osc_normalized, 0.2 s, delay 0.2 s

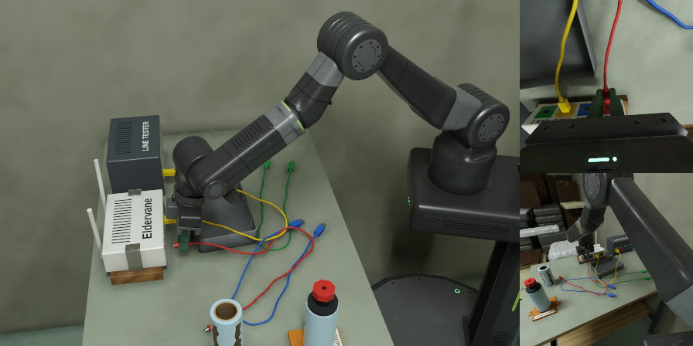R 672 340 59, 19 6 -98, -33 94 -1, 12. Base. Camera 345 1195 939, 14 -78 -61, -98 -18 0

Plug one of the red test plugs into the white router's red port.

[0.007, 0.003, 0.002, 0.000, 0.000, 0.000, 1.00, 0.000, 0.000, 0.000]
